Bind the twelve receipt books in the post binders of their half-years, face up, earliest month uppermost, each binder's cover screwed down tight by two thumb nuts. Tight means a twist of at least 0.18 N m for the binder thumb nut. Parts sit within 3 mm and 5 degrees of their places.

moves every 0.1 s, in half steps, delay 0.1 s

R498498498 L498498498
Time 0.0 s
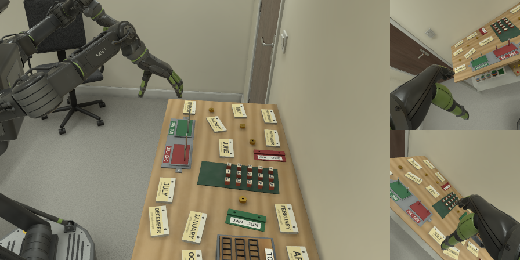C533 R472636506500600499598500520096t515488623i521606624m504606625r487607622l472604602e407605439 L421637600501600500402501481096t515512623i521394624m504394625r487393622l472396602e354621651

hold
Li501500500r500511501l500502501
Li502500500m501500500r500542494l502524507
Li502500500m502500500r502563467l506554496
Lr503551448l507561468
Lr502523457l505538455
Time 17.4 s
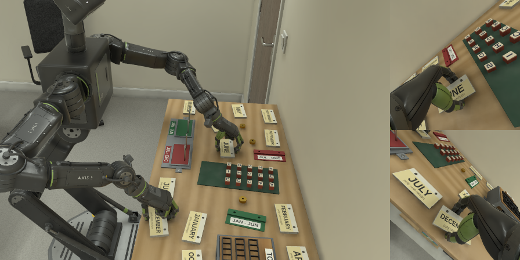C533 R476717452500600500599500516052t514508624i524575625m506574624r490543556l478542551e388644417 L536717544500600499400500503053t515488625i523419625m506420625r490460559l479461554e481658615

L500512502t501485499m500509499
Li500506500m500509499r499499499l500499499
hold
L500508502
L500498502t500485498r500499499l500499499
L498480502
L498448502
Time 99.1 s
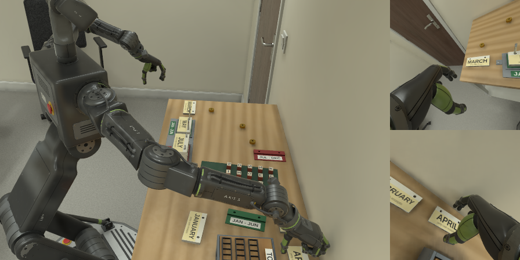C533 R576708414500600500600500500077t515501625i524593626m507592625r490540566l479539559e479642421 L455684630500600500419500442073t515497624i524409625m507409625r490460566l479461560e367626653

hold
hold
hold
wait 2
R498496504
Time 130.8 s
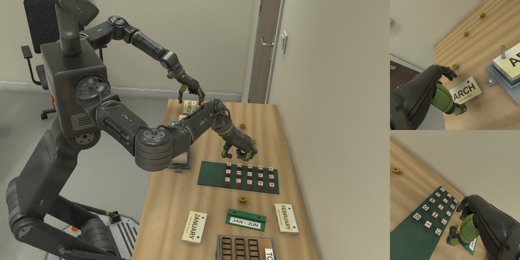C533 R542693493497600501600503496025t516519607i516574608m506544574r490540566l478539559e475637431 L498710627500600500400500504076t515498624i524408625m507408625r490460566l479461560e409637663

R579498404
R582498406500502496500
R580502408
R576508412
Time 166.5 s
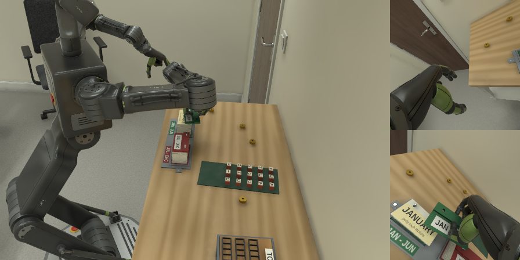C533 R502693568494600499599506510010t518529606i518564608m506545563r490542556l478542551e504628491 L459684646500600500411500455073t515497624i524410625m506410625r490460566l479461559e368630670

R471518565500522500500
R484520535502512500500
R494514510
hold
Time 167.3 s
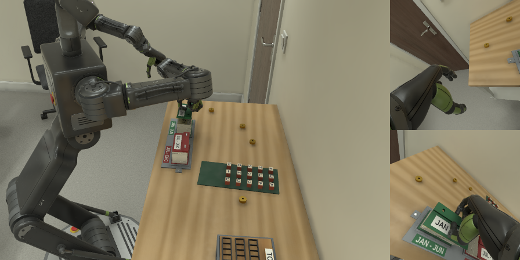C533 R497697581494600500600506496010t518529606i518564608m506545563r490542556l478542551e502631513 L459684646500600500411500455073t515497624i524410625m506410625r490460566l479461559e368629670

R498516496
R498516496
R498510498
hold
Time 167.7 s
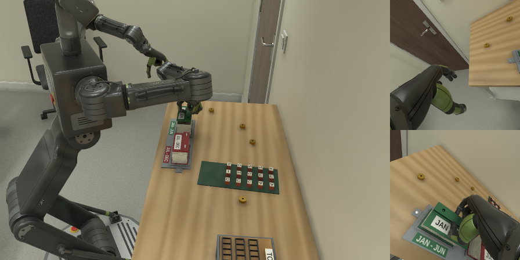C533 R497701581494600500600506498010t518529606i518564608m506545563r490542556l478542551e503633513 L459684646500600500411500454073t515497624i524410625m506410625r490460566l479461559e368630670

R500498498
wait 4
R502498498
hold
hold
hold
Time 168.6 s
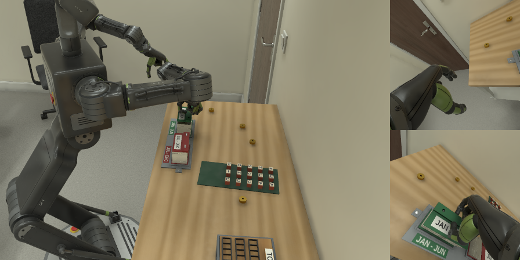C533 R497701581494600500600506498010t517529606i518564608m506545563r490542556l478542551e503634513 L459684646500600500411500454073t515497624i524410625m506410625r490460566l479461559e368630670

R500506498
R500512498t499506498i502491496r499501499
R498516498
R498512498
R498508496
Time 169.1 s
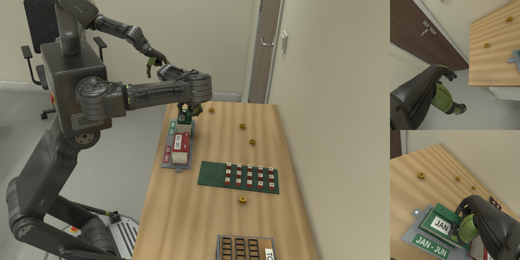C533 R497703581494600500600506498010t517529607i518564608m506545563r490543556l478542551e503635513 L459684646500600500411500454073t515497624i524410625m506410625r490460566l479461559e368630670

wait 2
Rt500503499i501495498
R498504496t500500501i500499500
Rt500498500i500502500
R500500498t499495500i499504500
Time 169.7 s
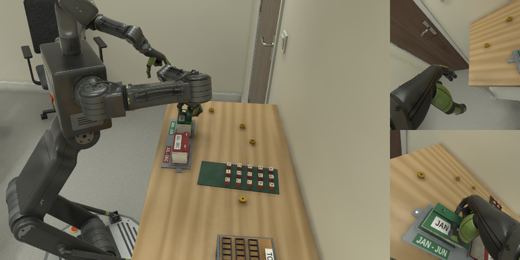C533 R497703581494600500600506498011t517529606i518564608m506545563r489543556l478542551e503635513 L459684646500600500411500454073t515497624i524410625m506410625r490460566l479461559e368629670

R500490496t499489502i499511500m500499503r500499502l500499501
R506474494500498500500t499489502m500499506r501496503l500500503
R529454487500492498500t500494500i499506500m500498507r500499505l501498504e505466470
R559444477500488498500t500500499m500499507r500499504l501498506
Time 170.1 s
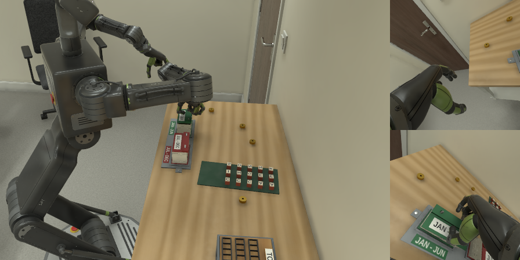C533 R498700581494600500600506499026t516518608i517575608m506544567r490540558l478541553e503634512 L459684646500600500411500455073t515497624i524410625m506410625r490460566l479461559e368630670

R587456470502482498500m500500505r500502505
R602476465502478498500r500499505l500500503
R612490460502478496500l500500502
R614496460500478496500m500500501r500500502e501502436
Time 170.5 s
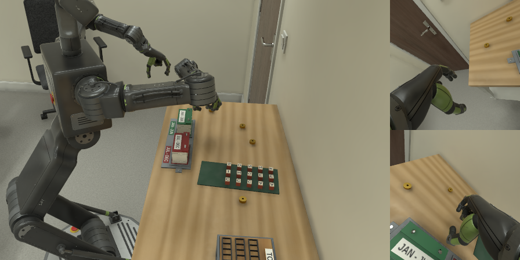C533 R518693575496600499599505513025t516519607i516575608m506543573r490541564l478539558e504629498 L459684645501600500411501454073t515497624i524410625m506410625r490460566l479461559e368629670

R616498460500476496500r500500501e499506446
R614496460502476496500l501500501e498508452
R612500460502476496500e498516464
R608506463502478496500e499518478
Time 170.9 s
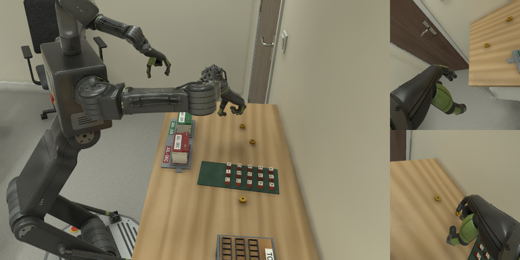C533 R542693566498600499595503530025t516519607i516575608m506543574r490540566l479539560e504630486 L459684646500600500411500454073t515497624i524410625m506410625r490460566l479461559e368629670

R598520465502480496500e499522486
R585536470502482496500e502530500
R559552479502488496500e502536506
R535562486502492498500e505536512
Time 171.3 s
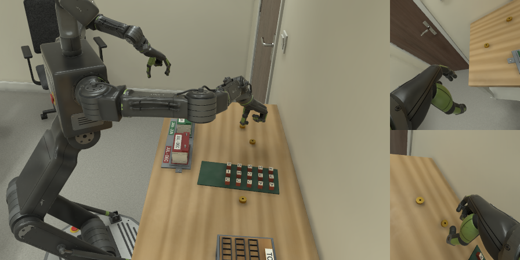C533 R563698560500600499590501543025t516519607i516575608m506543574r490540566l479539560e504635483 L459684645500600500411500454073t515497624i524410625m506410625r490460566l479461559e368629670

R514554495
R504540498
R498522500
hold
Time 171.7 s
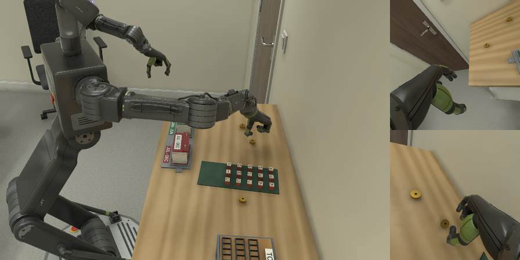C533 R566709558500600500589500545025t516519607i516575608m506543574r490540566l479539560e505641485 L459684645500600500411500455073t515497624i524410625m506410625r490460566l479461559e368629670

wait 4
R498496498
hold
hold
R498498498
hold
hold
Rt501498504i500503505m500500504
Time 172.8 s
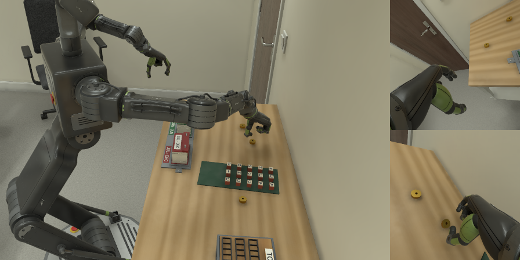C533 R566709559500600500589500545025t516519607i516575608m506543574r490540566l479539560e505641485 L459684645500600500411500454073t515497624i524410625m506410625r490460566l479461559e368629670

Rt503491512i501513514m499505522
Rt502480517i502524516m499528544
Rt498473512i504525510m500552544
Rt500479505i506513503m501555527
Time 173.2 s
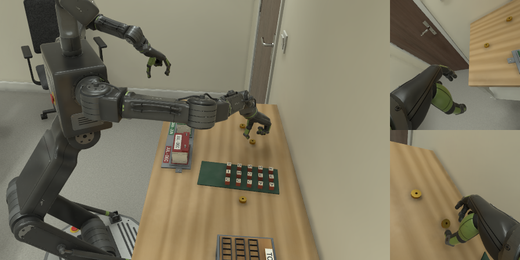C533 R566709559500600500589500545057t518505622i517596624m505557610r490540566l479539560e505641485 L459684645500600500411500455073t515497624i524410625m506410625r490460566l479461559e368629670

Rt498488499i505505500m502534506
Rt498496499i503502500m501517500
hold
Rt499507501i501495501m500493500
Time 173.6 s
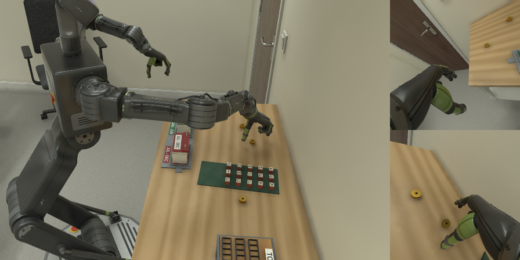C533 R566709559500600500589500545096t516488623i523605625m506605625r490540566l479539560e505642485 L459684645500600500411500455073t515497624i524410625m506410625r490460566l479461559e368629670

R496500498t500512501i500488501m500489500
R496502498t500513501m500489500
R494506498t500512500i500494499m500488500
R492510498t500512500i501493499m500488500
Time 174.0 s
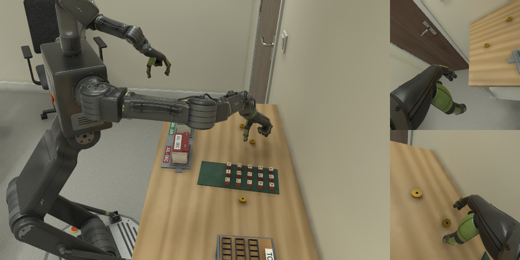C533 R566710559500600500589500545077t515501625i523592626m506594626r490540566l479539560e505642485 L459684645500600500411500455073t515497624i524410625m506410625r490460566l479461559e368629670

R490514498500498500500t500512500i500490500m500488500
R492514498t500512500i500490500m500488500
R494514498t500510500i500489500m500490500
R494512498t500502500i500490500m500494500
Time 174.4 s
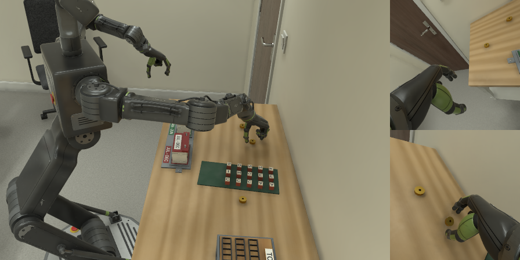C533 R564713559500600500589500546050t515515625i523582626m506578626r490540566l479539560e505643484 L459684645500600500411500454073t515497624i524410625m506410625r490460566l479461559e368629670

R496510498t500502500i500495500m500497500
R498510498t500500499
R498510498t500506499i500498499m500496499r500500499l500500499
R498510498t500501500m500499500r500500501l500500499
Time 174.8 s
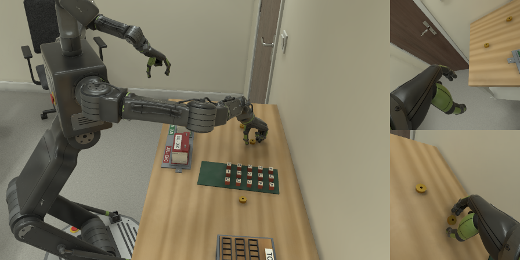C533 R564716559500600500589500546041t515519624i524575626m506574626r490540566l479539560e504644485 L459684645500600500411500454073t515497624i524410625m506410625r490460566l479461559e368629670

R498506498t500506499i500495499m500497499r500500499l500500499
R498506498t500500501i500500501m500502500r500500501l500500501
Ri500501501l500500501
Rt500499501
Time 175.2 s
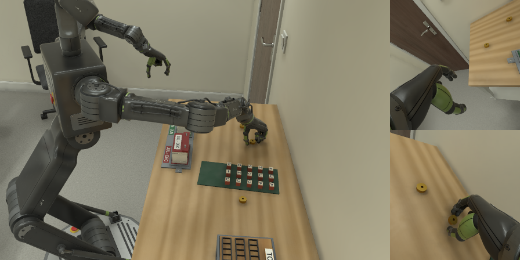C533 R564717559500600500589500546036t515521624i524571625m506572625r490540566l479539559e504645485 L458684645501600500411501454073t515497624i524410625m506410625r490460566l479461559e368629670

R500508496i500502500
hold
R498508496t500506500i500494500m500495500
Rt500513500i500488500m500489500
R498506496i500487500m500489500
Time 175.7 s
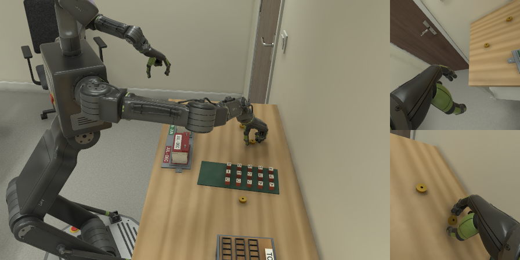C533 R564716559500600500589500546037t515521625i524572626m506573625r490540567l478539560e504645485 L459684646501600500411500454073t515497624i524410625m506410625r490460566l479461559e368629670

R500508496t501513499i500494499m500490500
Rt501508499i500495500m500495500
Rt501507498i500497499m500500499r500500499
R500508496t501512497i499495499m500498498r500500498l501500498
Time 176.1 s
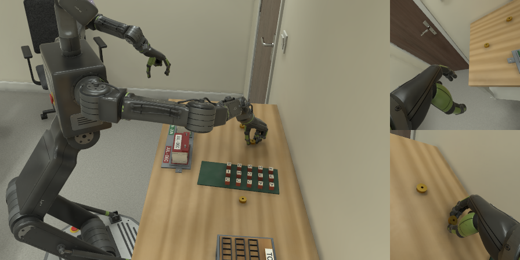C533 R564716559500600500589500546020t514527626i524562626m506562626r490540567l478539560e505645485 L459684646501600500411501454073t515497624i524410625m506410625r490460566l479461559e368629670

Rt502518495i499493497m500495497r500500497
R500502496t502519495r500500497l501500497
R500492496i499493498m499494498r500500497
R500472496t502517495r500500497l501500497
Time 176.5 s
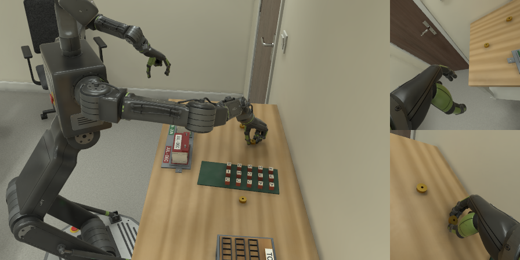C533 R564716559500600500589500546018t514529625i524560625m507562625r490540564l479539558e505645485 L459684645500600500411500455073t515497624i524410625m506410625r490460566l479461559e368629670

R500436498t502514496r500500497e499466488
R498408498t501511497i498494498m500494498r500500497l500500498e499454488 Le502500500
R498394498i498493498r500500497l500500498e497450488
R498398498l500500498
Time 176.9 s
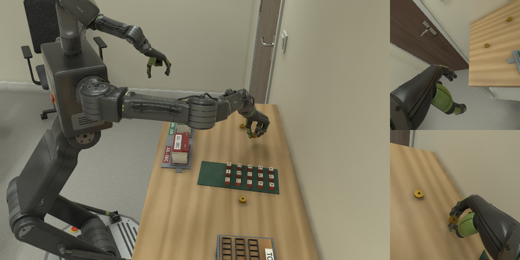C533 R564705559500600500589500546018t514530625i524561626m506563625r490540560l479539555e504639483 L459684645500600500411500455073t515497624i524410625m506410625r490460566l479461559e368629670

R500420500r500501498l500501498
R500448500
R500476498
Rr499501499l500501499
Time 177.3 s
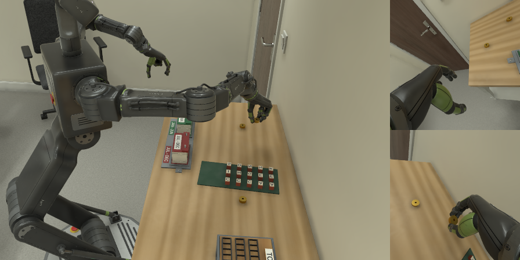C533 R564689559500600500589500546018t514529625i524561626m506563625r490540558l479540552e504632481 L459684645501600500411501454073t515497624i524410625m506410625r490460566l479461559e368630670

R498498498
hold
Rr500501499l500501499 B500500499
B501503492
B503507480
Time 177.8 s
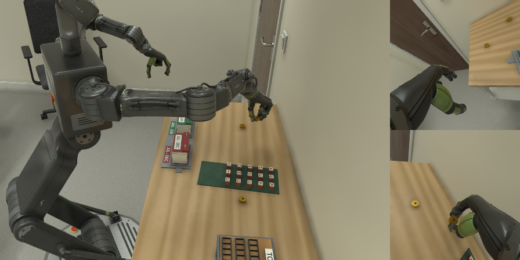C533 R564688558500600500589500546018t514529625i524561626m506563625r490541557l478541551e504632481 L459684645500600500411500455073t515497624i524410625m506410625r490460566l479461559e368630670

B504511464
B506515451
B508519440
B509522433
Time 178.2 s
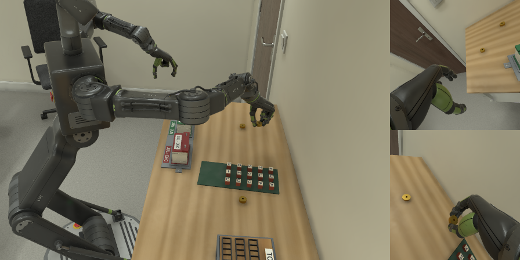C533 R565688546500600500593500537018t514529625i524561626m506563625r490542556l478542551e497632475 L468684643501600500407501463073t515497624i524410625m506410625r490460566l479461559e380630676

B509523427
B510523426
B510522427
B509520433
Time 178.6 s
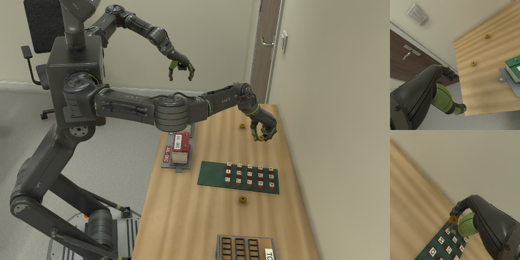C533 R562688521500600500599500517018t514529625i524561626m506563625r490542556l478542551e482632465 L488684635500600500401500484073t515497624i524410625m506410625r490460566l479461559e409630686

B508518441
B506515452
B504511465
B502506480
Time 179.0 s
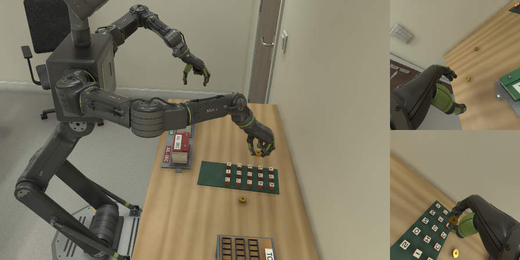C533 R556688499500600500600500499018t514529625i524561626m506563625r490542556l478542551e467632459 L504684625500600500400500502073t515497624i524410625m506410625r490460566l479461559e435630689

hold
hold
hold
hold
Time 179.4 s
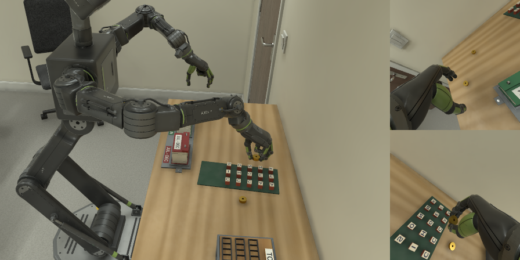C533 R554688495500600500600500496018t514529625i524561626m506563625r490542556l478542551e464632457 L506684622500600500400500505073t515497624i524410625m506410625r490460566l479461559e440630689

hold
L512500493500504500500t500495500i500504500m500504500
L527502483500508500500t500487500i500512500m500512500
L552504465500516500500t500487500i500512500m500512500
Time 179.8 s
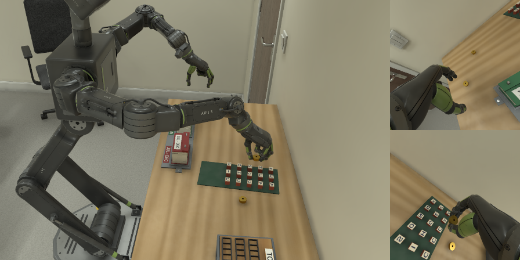C533 R554688495500600500600500496018t514529625i524561626m506563625r490542556l478542551e464632458 L507684622500600500400500506071t515496624i524410625m506410625r490460566l479461559e441630688

L574506452500522500500t500496500i500502500m500501500
L589508442500526500500t501492500i500503500m500503500r500499498l500499499
L599510439500528498500t500501500i500501500m500501500r500499500l500499500e581486436
L601510437500530498500t500495500i500505500m500506500r500500499
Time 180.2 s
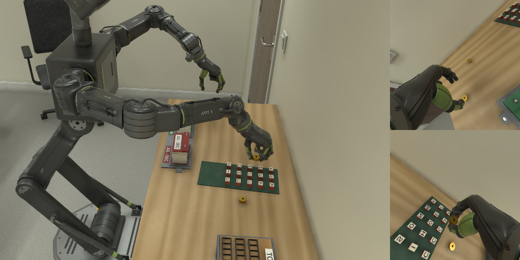C533 R554688495500600500600500496018t514529625i524561626m506563625r490542556l478542551e464632458 L522686613499600500402499521052t515485624i524419625m506419625r490460565l479461559e454628680

L599510439500530498500t500501500i500501500m500501500r500500501l500500501
L595516441500528498500t500494500i500503500m500502500
L589526446500526498500t500501500i500499500m500499500
L574542454500522498500i500499500
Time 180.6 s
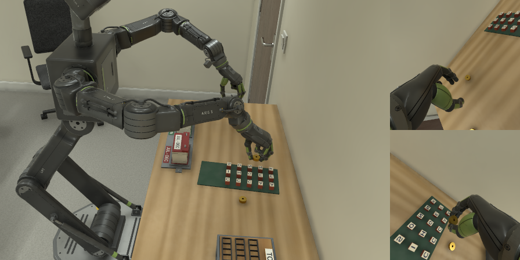C533 R554688495500600500600500496018t514529625i524561626m506563625r490542556l478542551e464632457 L544689600499600500409499541045t515482624i524423625m506423625r490460566l478461559e470628665

L558556463498516498500i500499500
L537562476498510498500
L519564489500506498500e518538467
Rt502510498m500494497r500501500 L506554498m500501500e509526480
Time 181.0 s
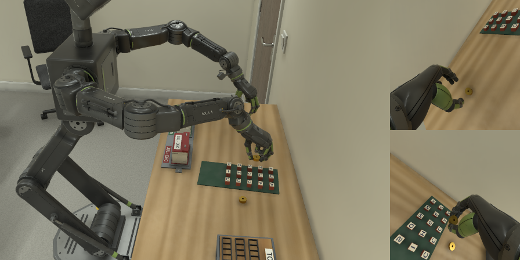C533 R554688494500600500600500496018t514529625i524561626m506563625r490542556l478542551e463632457 L557701591499600500415499552046t515483624i524422625m506422625r490460566l478461560e479637652

L500538500500502498500
L498518500
L498506500
Rt501512497
